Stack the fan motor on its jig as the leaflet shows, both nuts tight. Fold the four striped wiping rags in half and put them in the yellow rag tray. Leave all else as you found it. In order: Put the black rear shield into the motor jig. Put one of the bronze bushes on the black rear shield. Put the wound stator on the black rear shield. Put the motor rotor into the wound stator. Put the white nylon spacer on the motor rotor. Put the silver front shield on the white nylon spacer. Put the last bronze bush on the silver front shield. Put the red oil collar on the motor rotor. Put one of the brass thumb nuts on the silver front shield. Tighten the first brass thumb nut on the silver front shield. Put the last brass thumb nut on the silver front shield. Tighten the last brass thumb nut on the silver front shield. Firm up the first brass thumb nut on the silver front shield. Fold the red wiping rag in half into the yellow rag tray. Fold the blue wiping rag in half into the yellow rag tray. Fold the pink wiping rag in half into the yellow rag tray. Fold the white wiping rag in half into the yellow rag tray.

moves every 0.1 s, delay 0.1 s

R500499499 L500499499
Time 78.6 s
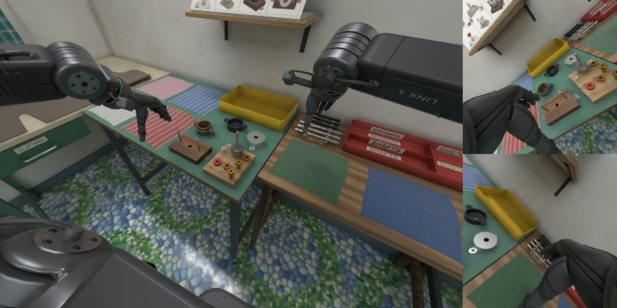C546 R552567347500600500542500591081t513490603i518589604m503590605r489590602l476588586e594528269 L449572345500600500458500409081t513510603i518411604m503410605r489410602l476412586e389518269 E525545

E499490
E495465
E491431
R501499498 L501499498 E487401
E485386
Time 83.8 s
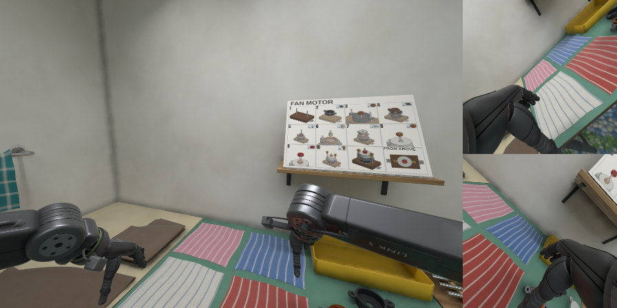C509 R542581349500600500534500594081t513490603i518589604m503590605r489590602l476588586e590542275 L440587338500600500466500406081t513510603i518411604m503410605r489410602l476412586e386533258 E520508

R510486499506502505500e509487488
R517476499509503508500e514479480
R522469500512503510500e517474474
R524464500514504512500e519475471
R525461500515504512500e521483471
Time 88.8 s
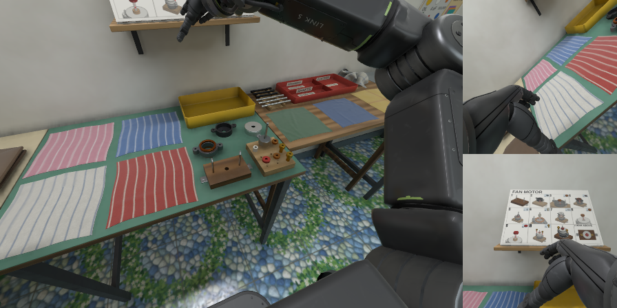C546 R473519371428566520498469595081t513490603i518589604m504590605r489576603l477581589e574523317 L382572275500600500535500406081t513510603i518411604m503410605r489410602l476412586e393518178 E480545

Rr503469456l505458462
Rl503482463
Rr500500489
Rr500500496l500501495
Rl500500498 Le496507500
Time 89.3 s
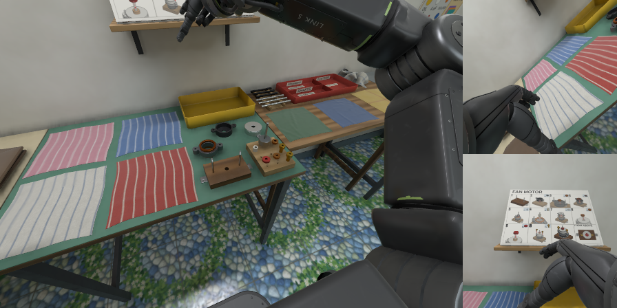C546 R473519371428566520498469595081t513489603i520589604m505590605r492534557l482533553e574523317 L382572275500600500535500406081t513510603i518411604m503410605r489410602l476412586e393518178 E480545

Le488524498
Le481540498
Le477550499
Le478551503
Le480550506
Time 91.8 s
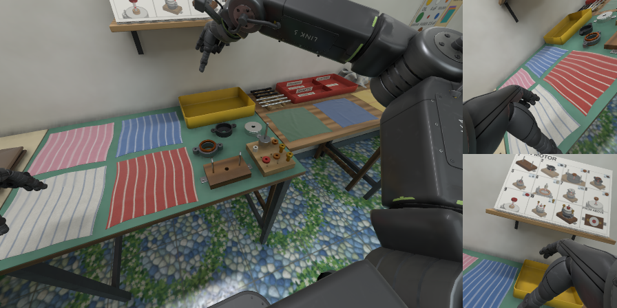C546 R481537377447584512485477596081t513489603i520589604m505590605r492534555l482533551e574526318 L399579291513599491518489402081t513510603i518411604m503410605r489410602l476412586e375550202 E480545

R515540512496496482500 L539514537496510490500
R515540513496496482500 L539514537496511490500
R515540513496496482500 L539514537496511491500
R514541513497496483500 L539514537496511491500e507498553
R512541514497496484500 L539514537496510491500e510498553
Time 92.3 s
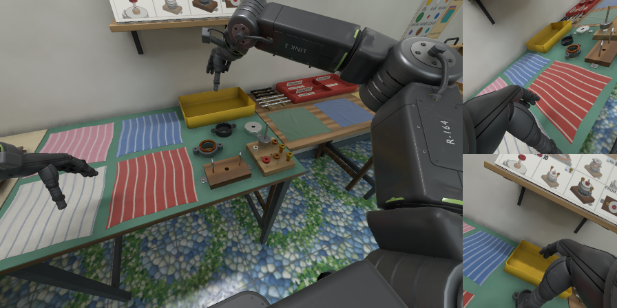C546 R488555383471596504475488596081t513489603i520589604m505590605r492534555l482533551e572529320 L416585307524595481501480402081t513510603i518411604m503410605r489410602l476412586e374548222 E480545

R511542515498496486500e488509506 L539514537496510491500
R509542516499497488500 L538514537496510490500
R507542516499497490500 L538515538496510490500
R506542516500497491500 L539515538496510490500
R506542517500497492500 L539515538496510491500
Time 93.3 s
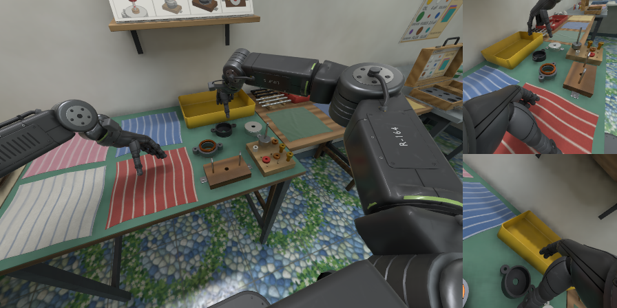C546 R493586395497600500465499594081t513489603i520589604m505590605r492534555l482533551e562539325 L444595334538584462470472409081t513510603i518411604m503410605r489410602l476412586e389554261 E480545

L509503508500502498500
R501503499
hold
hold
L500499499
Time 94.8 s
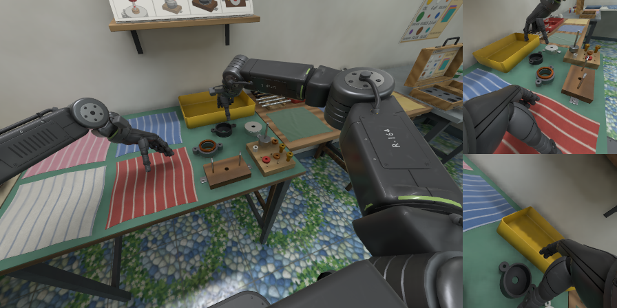C546 R494591397500600500465500594081t513489603i520589604m505590605r492534555l482533551e561542326 L448596338539583459465472410081t513510603i518411604m503410605r489410602l476412586e393556265 E480545

R499516502500492500500
R498521503500490500500
R498524503500490500500
R498526503500490500500
R498527502500491500500
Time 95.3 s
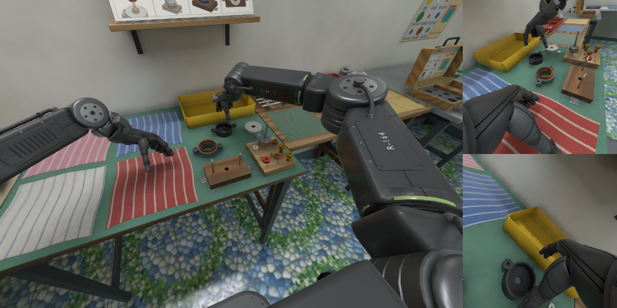C546 R493597398500600500456500590081t513489603i520589604m505590605r492534555l482533551e560545326 L448596338539583459465472410081t513510603i518411604m503410605r489410602l476412586e393556265 E480545

R499527501500493500500
R499527500501495500500
R500526500
R500522500
R500518499
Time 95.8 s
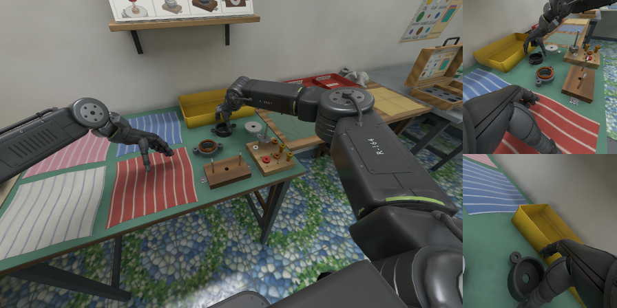C546 R493606399500600500448500585081t513489603i520589604m505590605r492534555l482533551e559552327 L448596338539583459465472410081t513510603i518411604m503410605r489410602l476412586e393556265 E480545

hold
R500505498
hold
hold
hold
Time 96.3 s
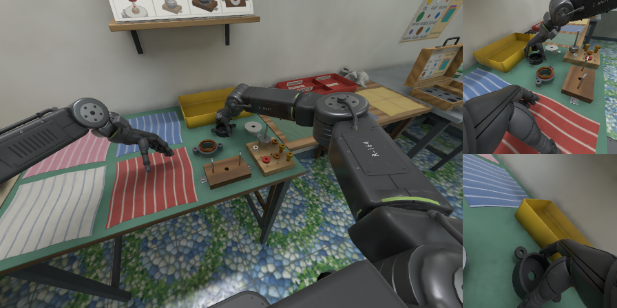C546 R493612399500600500447500585081t513489603i520589604m505590605r492534555l482533551e558554327 L448596338539582459465472410081t513510603i518411604m503410605r489410602l476412586e393556265 E480545

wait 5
Rt500505501i500492501m500495500
hold
Rt500504501m500495500
Rt500506500i500495500m500495500
Rt500506500i500495500m500495500
Ri501500500m500495500
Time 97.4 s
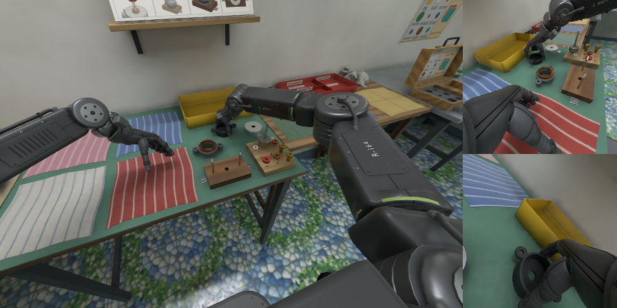C546 R493612399500600500448500585075t513495604i520581605m505584605r492534555l482533551e558554327 L448596338539582459465472410081t513510603i518411604m503410605r489410602l476412586e393556265 E480545

Rt500499500i500501500m500495500
Rt500502500i500498500m500499500
Rt500509501i500495500m500497500l501500499
Rt500516501i500492501m500495500r500500498l501500498
Rt500520501i499491501m500493500
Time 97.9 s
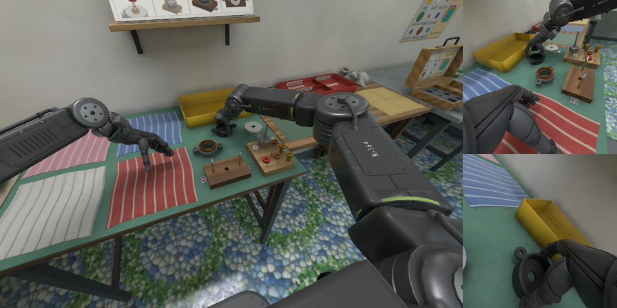C546 R493612399500600500448500585069t513498604i520579605m505580605r492534555l482533550e558554327 L448596338539582459465472410081t513510603i518411604m503410605r489410602l476412586e393556265 E480545

Rt501518501i499491501m500492500r500500497l501500498
Ri499490501l501500498
Rm500491500r500500498
Rr500500498l500500498
hold
Rr500500498l500500498
hold
Rt501518500r500500498l500500498
R500495498
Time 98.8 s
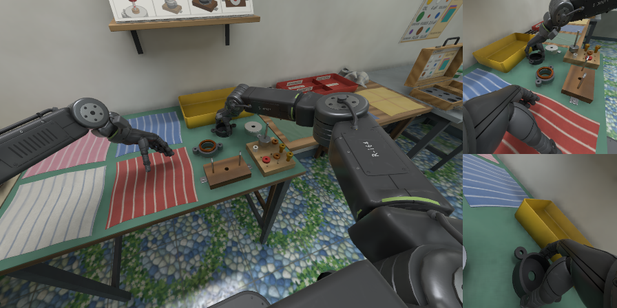C546 R493612399500600500447500585068t512499604i520579605m505580605r492533550l482533545e558554327 L448596338539582459465472410081t513510603i518411604m503410605r489410602l476412586e393556265 E480545

R500489498
R500479497
R501469497r500501499l500501499
R501462495
R502459493
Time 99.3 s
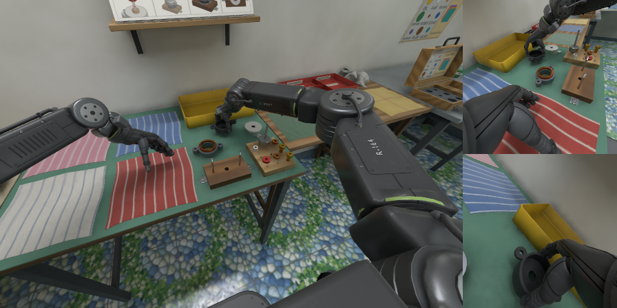C546 R493606398500600501448500585067t513499604i520579605m505580605r492534548l482533544e559552327 L448596338539582459465472410081t513510603i518411604m503410605r489410602l476412586e393556265 E480545

R502459489e507478497
R501461483r499501499l500501499
R501463477499501500500
R501466474
R501469471
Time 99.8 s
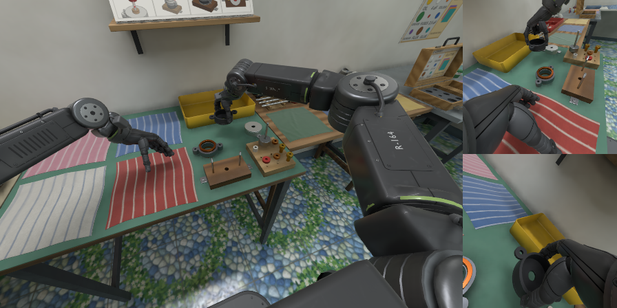C546 R493592393500600501448500585067t513499604i520579605m505580605r491535547l482534543e563544326 L448596338539582459465472410081t513510603i518411604m503410605r489410602l476412586e393556265 E480545

R502474468500501500500r500501500l500501500
R502480463
R503488460500501500500
R503494458
R503498457
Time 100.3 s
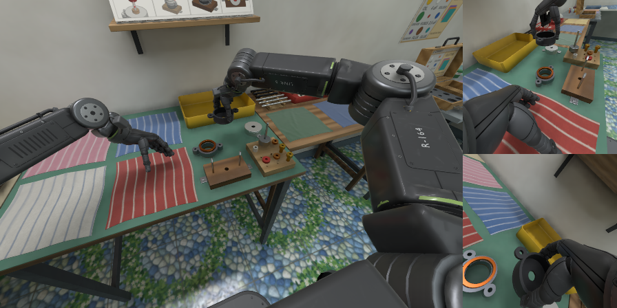C546 R494583381500600501449499586067t513499604i520579605m505580605r491536547l481535543e571538323 L448596338539582459465472410081t513510603i518411604m503410605r489410602l476412586e393556265 E480545

R503499457
R503499457499501500500
R503499457e513494493
R503499457
R503500456
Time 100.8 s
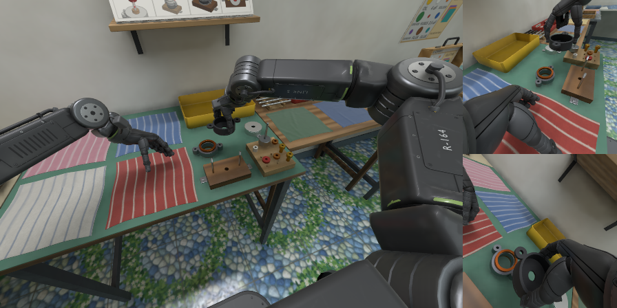C546 R495583365500600501450499587067t513499604i520579605m505580605r491536547l481535543e578536320 L448597338539582459465472410081t513510603i518411604m503410605r489410602l476412586e393556266 E480545

R503500456
R503502457500501499500
R503504458
R503511463
R502521470
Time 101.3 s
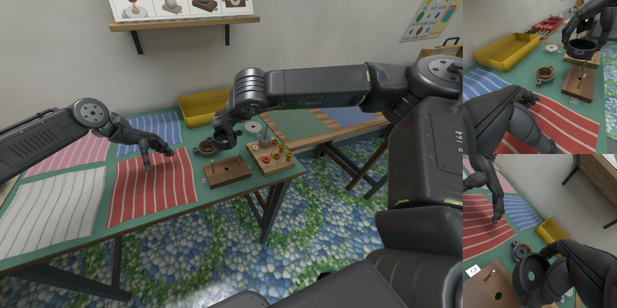C546 R496584349500600501451499587067t513499604i520579605m505580605r491536547l481535543e583535317 L448597338539582459465472410081t513510603i518411604m503410605r489410602l476412586e393556266 E480545

R502527479
R501526488
R501520494t502517500
R500511497
hold
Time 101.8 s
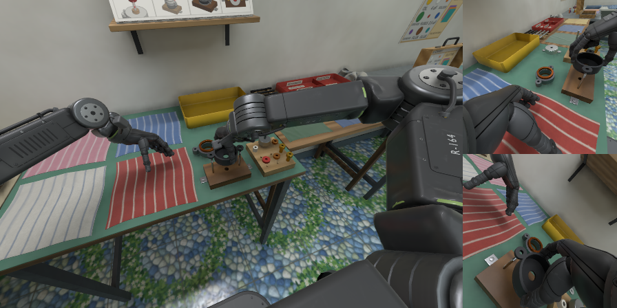C546 R497593342501600501451500587068t513499604i520579605m505580605r491536547l481535543e584538318 L448597338539582459465472410081t513510603i518411604m503410605r489410602l476412586e393556266 E480545

hold
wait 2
R501500499
R501501499500499500500
R501502499500498501500
R501503499
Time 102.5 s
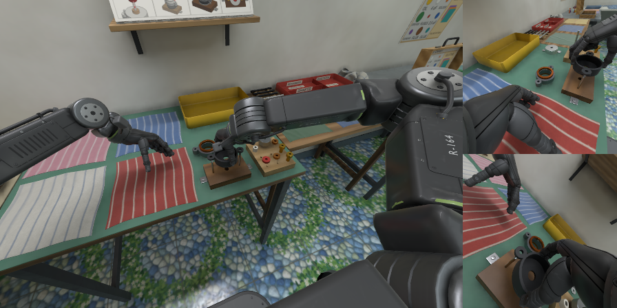C546 R497594342500600501451500587068t514499604i520579605m505580605r491536547l481535543e584539318 L448597338539582459465472410081t513510603i518411604m503410605r489410602l476412586e393556266 E480545

hold
Rt500517500
hold
R500499499
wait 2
R500499500
R500500500499500499500
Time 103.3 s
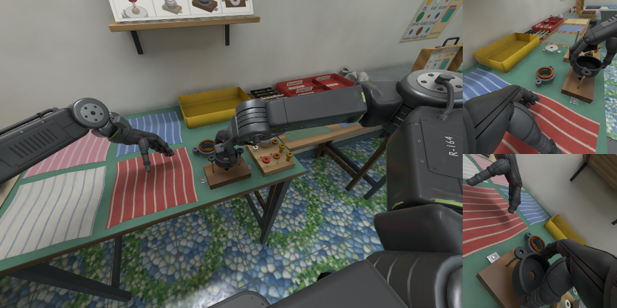C546 R497595342500600500450499586068t513499604i520579605m505580605r491536547l481535543e584540318 L448597338539582459465472410081t513510603i518411604m503410605r489410602l476412586e393556266 E480545

R500501500e497497501
R500503499e498498501
R500504499e498499501
R500504499t499518500
R501505499
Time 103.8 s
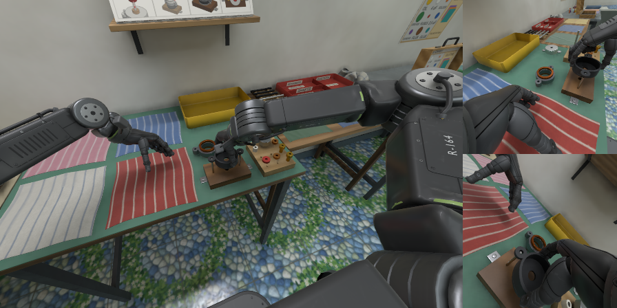C546 R497596343500600500449501586068t513499604i520579605m505580605r491536547l481535543e584539318 L448597338539582459465472410081t513510603i518411604m503410605r489410602l476412586e393556266 E480545

R501505499
hold
hold
R500500499
hold
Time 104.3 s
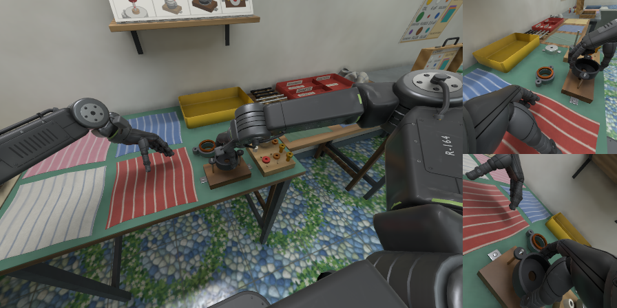C546 R497598343501600499450501586067t513499604i520579605m505580605r491536547l481535543e584540318 L448597338539582459465472410081t513510603i518411604m503410605r489410602l476412586e393556266 E480545

hold
hold
R500501499
R500503499
R500506499
R500508498
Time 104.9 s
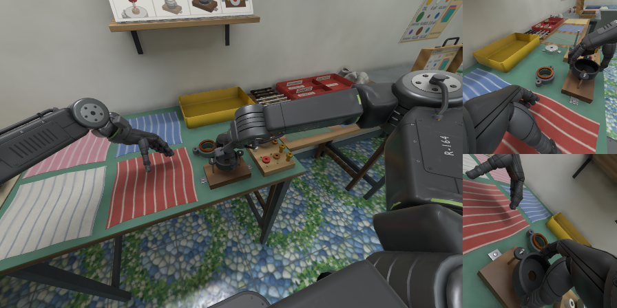C546 R497599343501600500450501586067t512499604i520579605m505580605r491536547l481535543e584540318 L448597338539582459465472410081t513510603i518411604m503410605r489410602l476412586e393556266 E480545

R500509498
R500510499
R500510499t501517501i498490501m501492500
R500510499
R500510499
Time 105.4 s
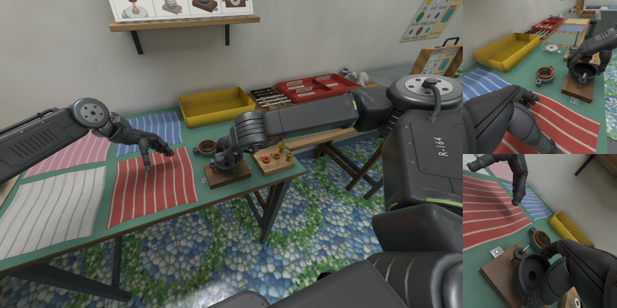C546 R497602342501600499450501586068t512499604i520579606m505580606r491536547l481535543e583542319 L448597338539582459465472410081t513510603i518411604m503410605r489410602l476412586e393556266 E480545

R500510499
R500508499
R500506499
hold
hold
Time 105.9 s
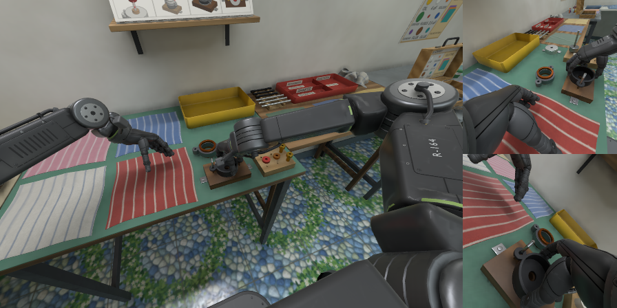C546 R497606342501600499449501586068t512499604i519579606m506580606r491536547l481535543e583544319 L448597338539582459465472410081t513510603i518411604m503410605r489410602l476412586e393556266 E480545

R500500499
Rt502518500
hold
hold
R500500499t500509501i500495500m500496500
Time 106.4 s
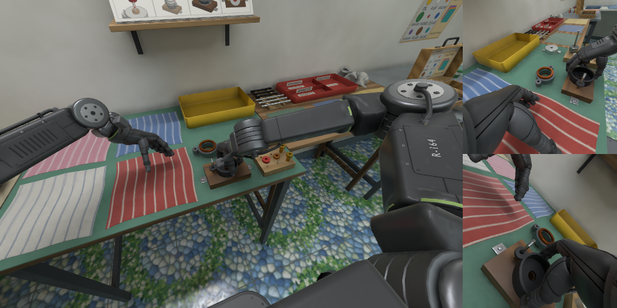C546 R497606342500600500449501586068t513499604i519579606m506580606r491536547l481535543e583544319 L448597338539583459465472410081t513510603i518411604m503410605r489410602l476412586e393556266 E480545

Rt499500500i500499500m500499500
Rt499499500i500501500m500501500
Rt499499500i500502500m500502500
Rt500499500i500502500m500503500
Rt500498500i500503500m500503500
Rt500495500i500504500m500505500r500500501l501498502
Rt500496500i500504500r500498505l500499502
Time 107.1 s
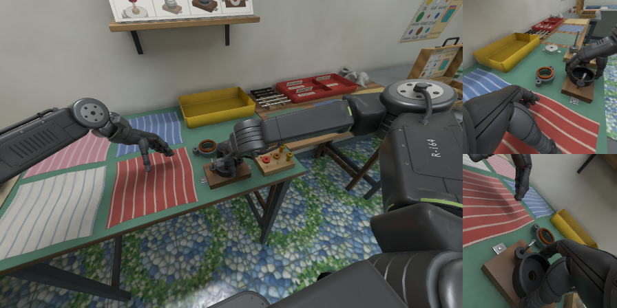C546 R497606342501600500450501586075t512495604i520583605m505583606r491536547l481535543e583544319 L448597338539582459465472410081t513510603i518411604m503410605r489410602l476412586e393556266 E480545

Rl500499504
Rr500499503l500499502
Rr500500502l501498503
Rr500500502l501499503
Rl501500503
Rr500500502
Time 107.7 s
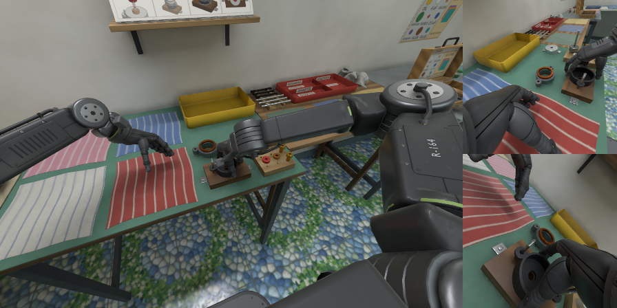C546 R497606342501600499449501586081t512492604i520586605m505587606r491534553l482533548e583544319 L448597338539582459465472410081t513510603i518411604m503410605r489410602l476412586e393556266 E480545

Rr500500502
Rl500500501
hold
R500496499
R500489499
R500480499
R501471499
R502465498500501500500
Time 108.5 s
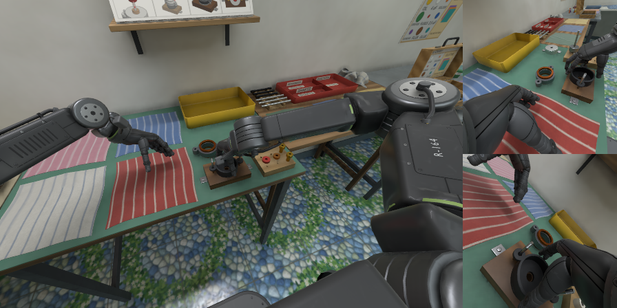C546 R497604342501600500450501586081t512492604i520586605m505587606r492534555l482533550e583543319 L448597338539582459465472410081t513510603i518411604m503410605r489410602l476412586e393556266 E480545

R504461498501502501500
R510463499501504500500e509483491
R518468500500506500500 Le500497500
R527476502500509500500
R533483503500511500500
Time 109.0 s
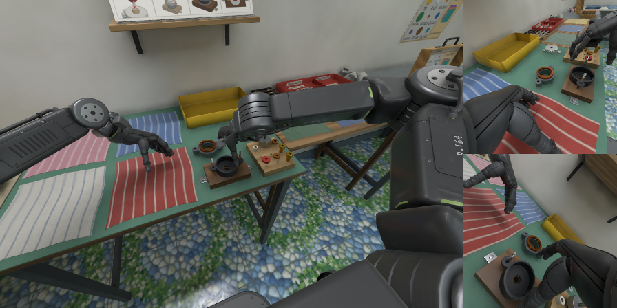C546 R499591342500600500453500588081t512492604i520586605m505587606r492534555l482533550e586537316 L448596338539582459465472410081t513510603i518411604m503410605r489410602l476412586e393556266 E480545

R537488504500512500500
R539490505500512500500
R540493505500512500500
R540495505500512499500
R540498505500513499500
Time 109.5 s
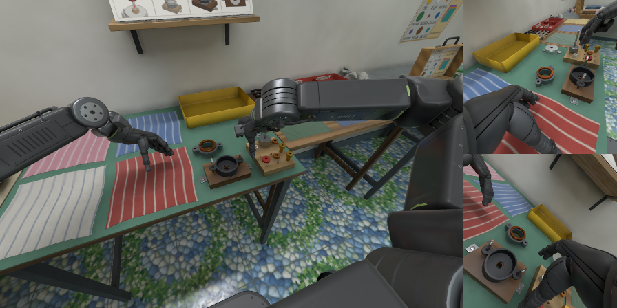C546 R513585344499600500466500594081t512492604i520586605m505587606r492534555l482533550e597538309 L448596338539582459465472410081t513510603i518411604m503410605r489410602l476412586e393555266 E480545

R540500505500513499500
R536502504500511500500
R530502503500509500500
R521502501500506499500
R512501500500504499500
